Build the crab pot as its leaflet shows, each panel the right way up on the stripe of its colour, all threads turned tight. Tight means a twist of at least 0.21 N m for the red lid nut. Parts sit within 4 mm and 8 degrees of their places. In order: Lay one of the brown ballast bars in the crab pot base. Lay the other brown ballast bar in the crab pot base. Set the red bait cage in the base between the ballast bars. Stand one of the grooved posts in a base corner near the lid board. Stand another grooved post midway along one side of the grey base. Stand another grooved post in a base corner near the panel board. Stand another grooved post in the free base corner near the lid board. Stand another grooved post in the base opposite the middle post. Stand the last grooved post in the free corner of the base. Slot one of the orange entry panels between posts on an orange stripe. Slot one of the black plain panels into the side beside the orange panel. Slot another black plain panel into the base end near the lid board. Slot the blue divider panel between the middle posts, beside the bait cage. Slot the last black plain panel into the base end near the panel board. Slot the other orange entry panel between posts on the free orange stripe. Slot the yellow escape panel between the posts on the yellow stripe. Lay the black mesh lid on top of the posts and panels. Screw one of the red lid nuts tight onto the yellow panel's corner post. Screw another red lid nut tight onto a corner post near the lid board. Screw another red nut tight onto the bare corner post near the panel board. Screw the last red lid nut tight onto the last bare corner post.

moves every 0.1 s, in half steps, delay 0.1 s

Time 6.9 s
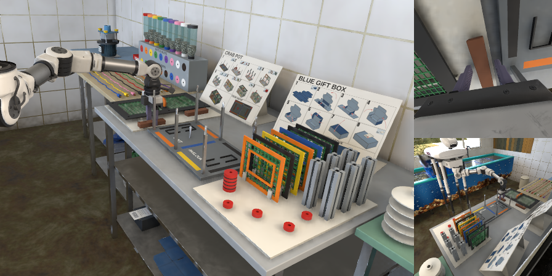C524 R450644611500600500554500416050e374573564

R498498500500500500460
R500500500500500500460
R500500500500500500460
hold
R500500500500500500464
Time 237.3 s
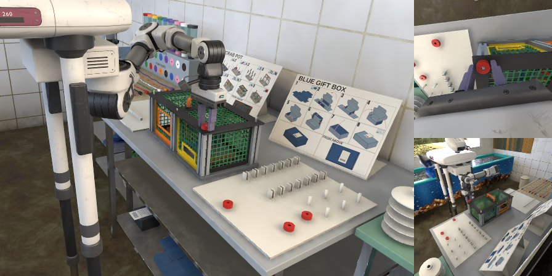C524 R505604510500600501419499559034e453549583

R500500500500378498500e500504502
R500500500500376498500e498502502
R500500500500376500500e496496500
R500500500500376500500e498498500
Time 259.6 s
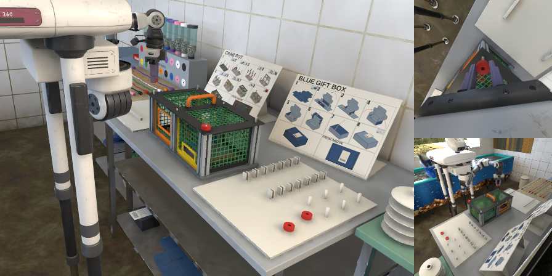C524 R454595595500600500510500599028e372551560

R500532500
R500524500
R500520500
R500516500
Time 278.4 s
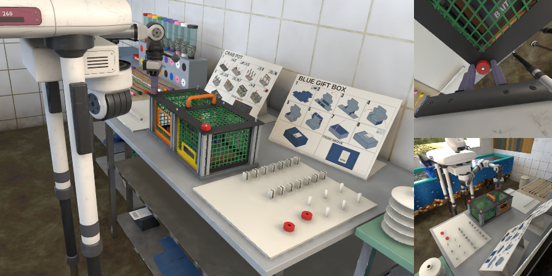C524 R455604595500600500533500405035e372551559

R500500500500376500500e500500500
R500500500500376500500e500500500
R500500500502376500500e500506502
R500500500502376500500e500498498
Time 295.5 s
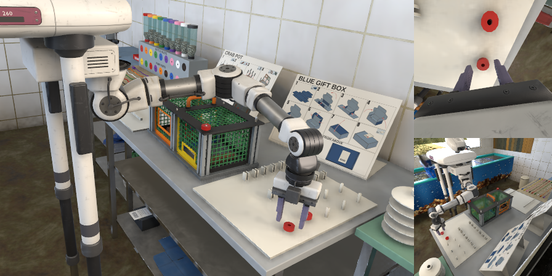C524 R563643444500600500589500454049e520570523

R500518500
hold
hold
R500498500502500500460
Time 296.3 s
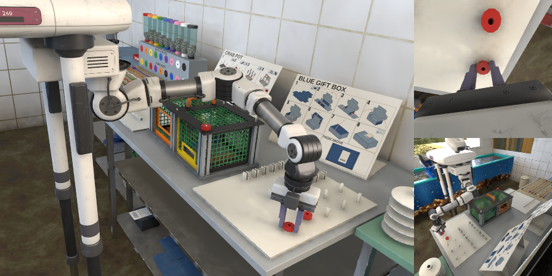C524 R563645444500600500589500454027e521571522

hold
hold
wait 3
R500480500
R500458504500498500500
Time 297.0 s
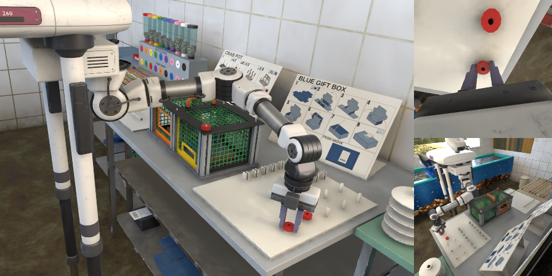C524 R563642444500600500589500454027e520571522

R497438525500492500500
R491432547500486500500e481470546
R488436572500478500500e471466565
R485444588500472502500e464466574
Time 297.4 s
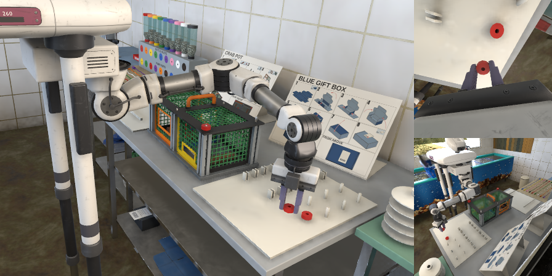C524 R562631453501600500593499463027e517564531

R484448596500468502500
R482450596500468502500
R482450596500468500500
R484450596500468500500
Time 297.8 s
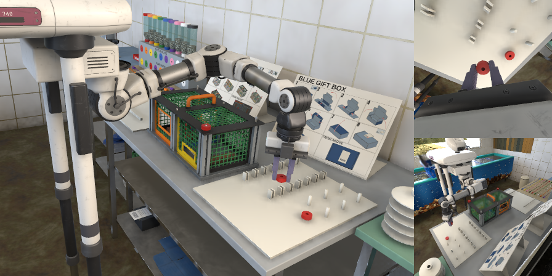C524 R558620473500600500599500485027e506556547

R484450598500468500500
R484450596500470502500
R482450596500470502500
R484450596500468500500e441494555
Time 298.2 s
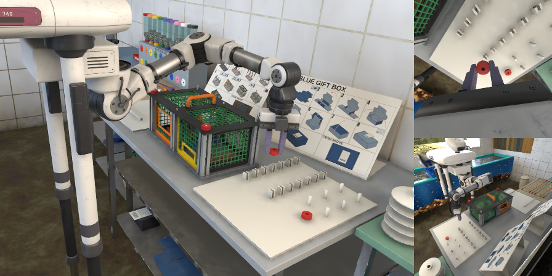C524 R555609494500600500600500508027e493549560

R484450598500468500500e445510554
R484450598500468502500e445502546
R484448596502468502500e442484536
R484450594502470500500
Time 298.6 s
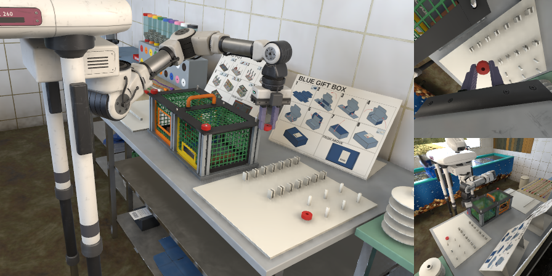C524 R552598514500600500595500531027e481549570

R484452592500470500500
R485456588500472500500
R489466568500478500500
R493476545500486500500
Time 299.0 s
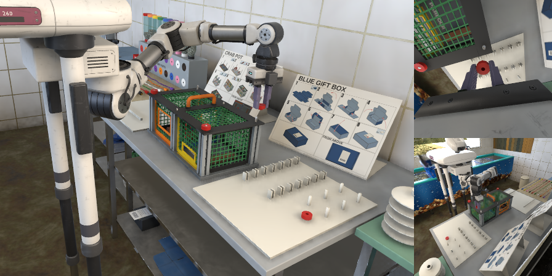C524 R549589532500600499587500549027e470545575

R496488523502492502500
R499496508
hold
hold
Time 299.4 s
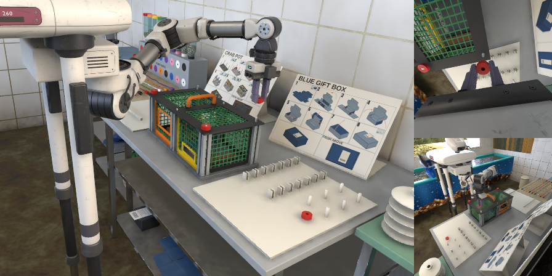C524 R548588535500600500585500552027e469544575

R500514500
R500530502
R498540504500500498500
R498542504
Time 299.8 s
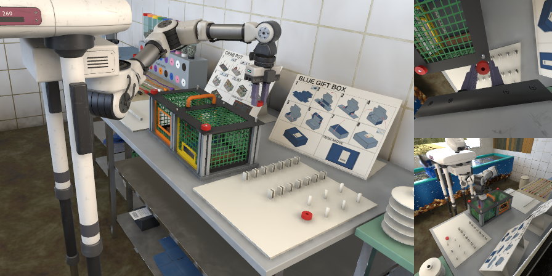C524 R548593535500600501585500552027e469546576

R498538502
R500530502
R500524500
R500520500e503516506
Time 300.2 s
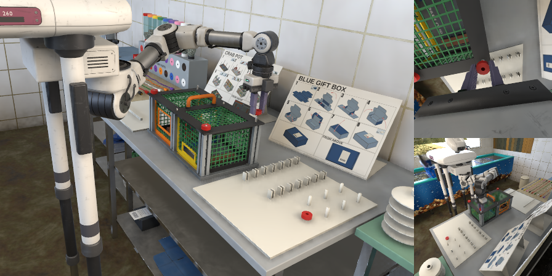C524 R548600535500600500585499552027e468549577

R500516500
R500516500
R500516500
R500514500
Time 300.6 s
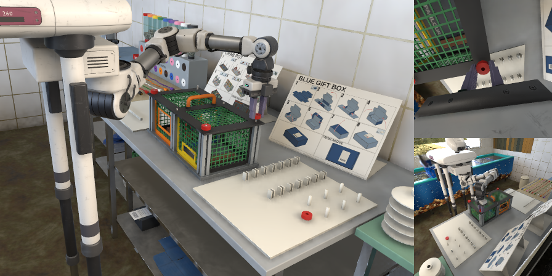C524 R548603536500600500585499552027e469551578

hold
hold
R500500500
hold
hold
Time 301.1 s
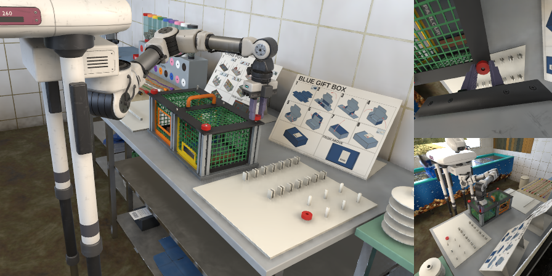C524 R548603536500600500585499552027e469551578

hold
R500502500500488500500
R500504500500478500500
R500504500500472500500
R500504500500478500500
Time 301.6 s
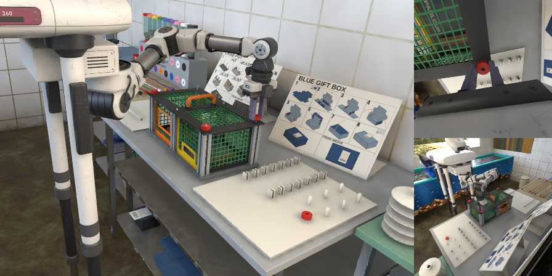C524 R548603535501600500579499561027e468550578

R500504500500528500500
R500504500500584500500
R500504500500616502500
R500504500500624502500e511540509
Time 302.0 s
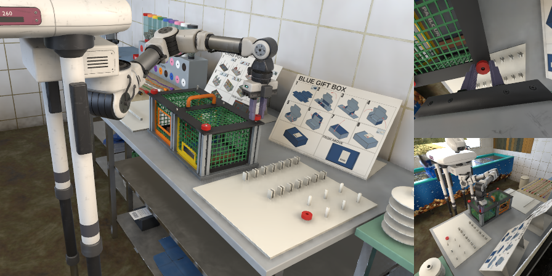C524 R548603535501600500598499519027e469554579

R500504500500626500500
R500504500500626500500
R500504500500626502500
R500504500500624502500e502508502
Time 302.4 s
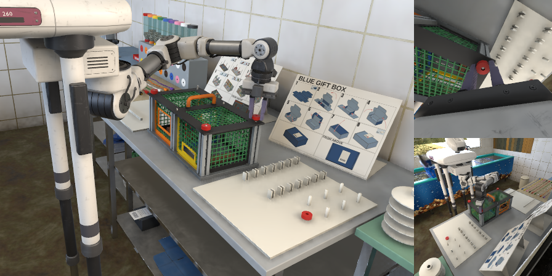C524 R548603535501600500583499444027e471561580

R498504500500624500500
R498504500502626500500
R498502500502626502500e500498500
R498502500502626502500e498490498
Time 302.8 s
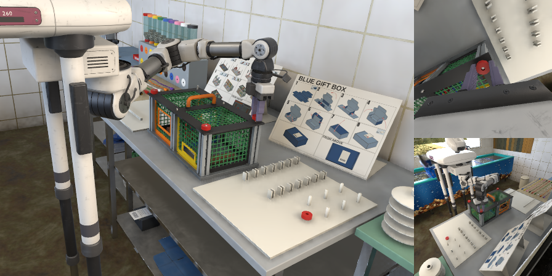C524 R548603535501600500497500400027e471562581

R498502500502626502500
R498502502502624502500e502496498
R498502502502624502500e500492498
R498502502502624500500
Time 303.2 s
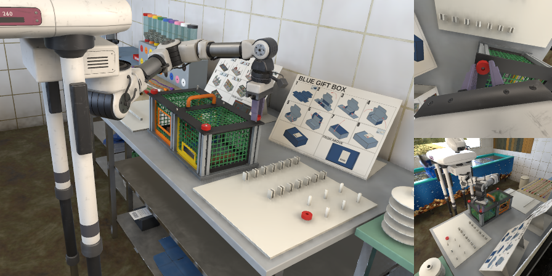C524 R548603535501600499427500431027e471561580

R498502502502626500500e500498500
R500502502502626500500e500492498
R500502502502624500500
R500502502502624500500e498498500
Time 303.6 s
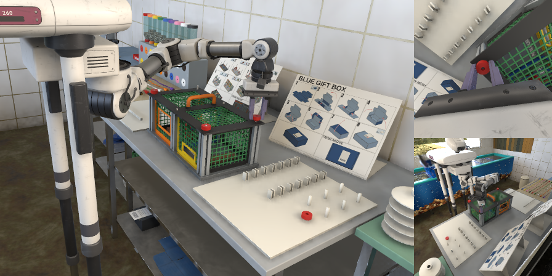C524 R548603535500600499401500514027e471562580

R500502502502624500500e500492498
R500502502502624498500
R500502502502624498500e496496500
R500502502502624500500
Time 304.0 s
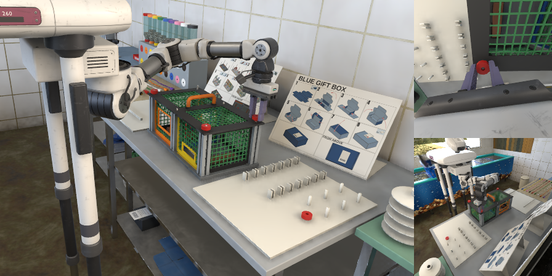C524 R548603535500600500450500586027e471561580

R500502502500624500500e502510502
R500502502500616500510
R500502500500574500508
R500502500500528500500
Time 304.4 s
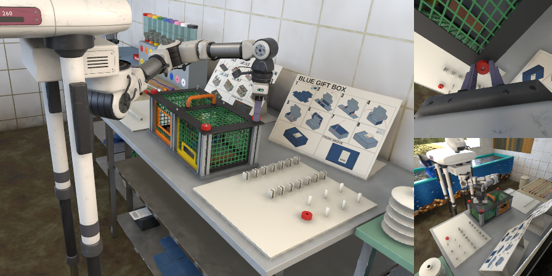C524 R548603535500600500531500595027e472564581

hold
R500500500500492500500
R500500500500450500500
R500500500500404500500
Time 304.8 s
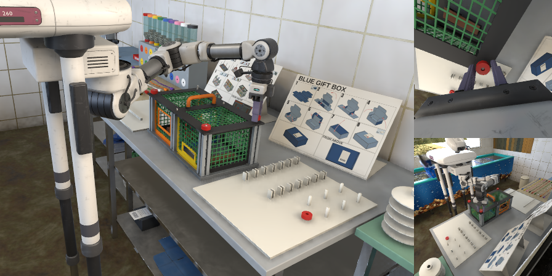C524 R548604535500600500530500595035e472563581

R500498500500382500500
R500498500500378498500
R500500500500376500500
R500500500500376500500
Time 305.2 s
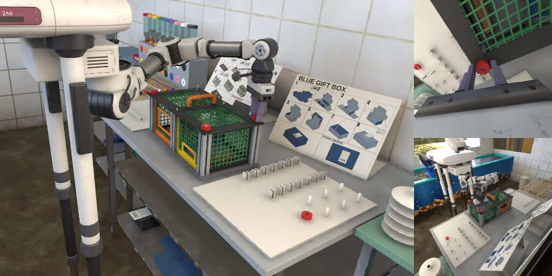C524 R548604535501600500449500586035e470557580

R500500500500376500500
R500500502500376498500
R500500500500376498500e494482497
R500500500500376500500e498488496
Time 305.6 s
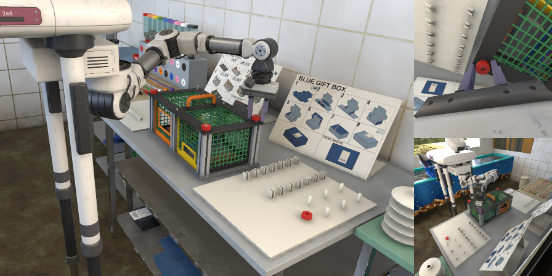C524 R548604536501600501400501502035e469552579

R500500500500376500500e500496498
R500500500500376500500e500504502
R500500500500376498500
R500500500500376498500e500504502
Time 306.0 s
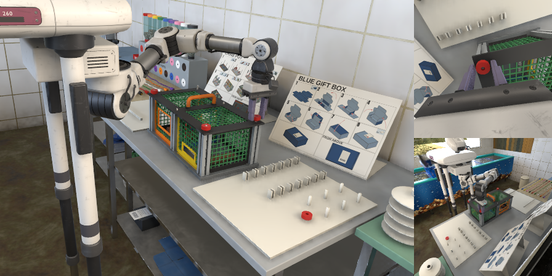C524 R548604535500600500428500431035e469550578

R500500500500376500500
R500500500498378500500e502510502
R500498500500378500500e500502500
R500500500500376498500e500506502
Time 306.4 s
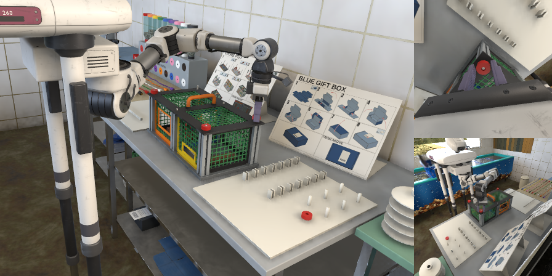C524 R548604536500600500509500400035e469552578

R500500500500376498500e500500500
R500502500500376500500e498498500
R500500500500376500500e502500500
R500500500500376500500
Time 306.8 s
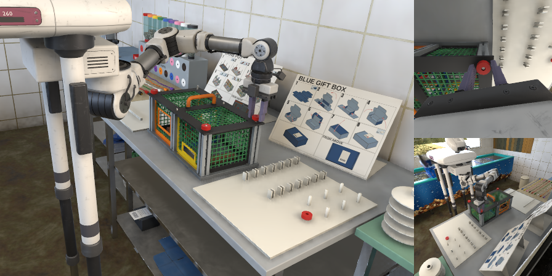C524 R548604536500600500583500445035e469551578

R500500500500376500500e500504502
R500498500500376500500e500502500
R500500500500378500500
R500500500500384500486
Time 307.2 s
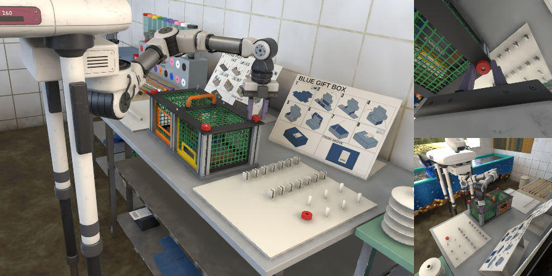C524 R548604536500600500591500541035e468550578

R500500500500426498500
R500500500500472500500
R500500500500496500500
hold
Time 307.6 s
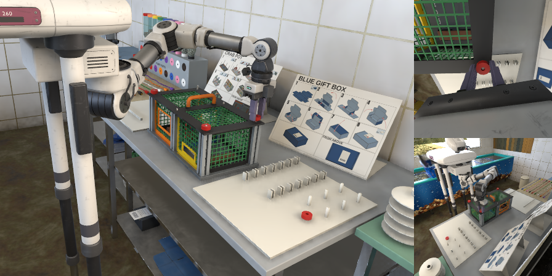C524 R548604535500600500573500569029e467546577

hold
R500500500500550500490
R500500500500600500500
R500500500500622500500e509540513
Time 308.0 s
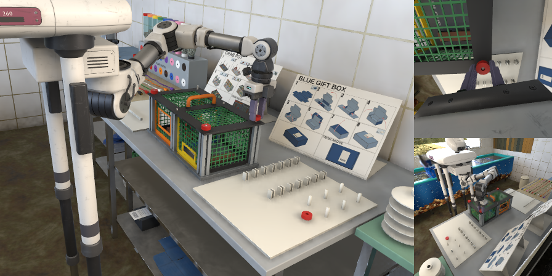C524 R548604535500600500587500550029e468549578

R500500500500622500500
R500500500500622500500
R500500500500622500500
R500500500500624502500e511536507
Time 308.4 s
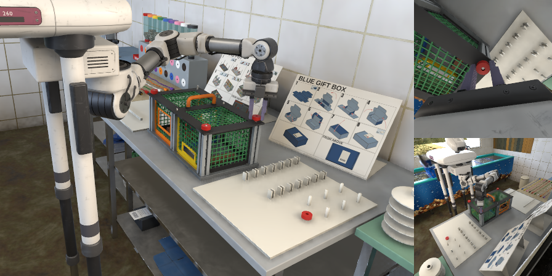C524 R548604536501600500593499464029e470557580

R498500500500624502500
R498500500500624500500
R498500500502622500500e498498500
R498500500502622500500
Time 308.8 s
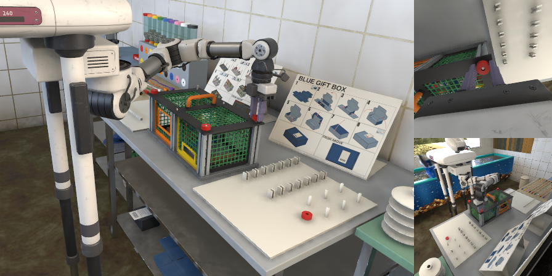C524 R548604535501600500530500405029e471561581

R498500500502624502500e500500500
R498500500502624502500e500492498
R498500500502624502500
R498500502502624502500e504506500
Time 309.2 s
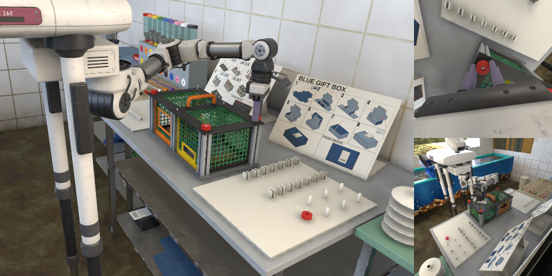C524 R548604535501600500445500416029e471561581

R498500502502622502500e498492498
R498500502502622500500
R498500502500624500500e500500500
R500500502500624500500e498488498
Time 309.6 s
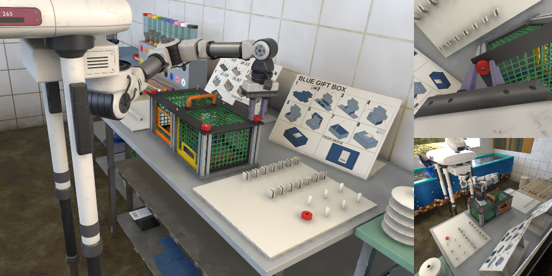C524 R548604535500600500400500502029e471562581

R500500502502622500500
R500500502502622500500
R500500502502624500500e502496498
R500500502502624500500
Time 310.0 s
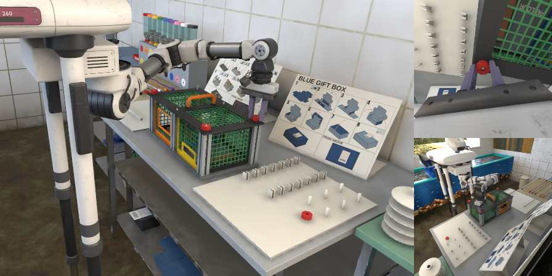C524 R548604535500600500439500579029e471562581

R500500502502624500500
R500500502500622502500
R500500502502614500510
R500500500502574500506
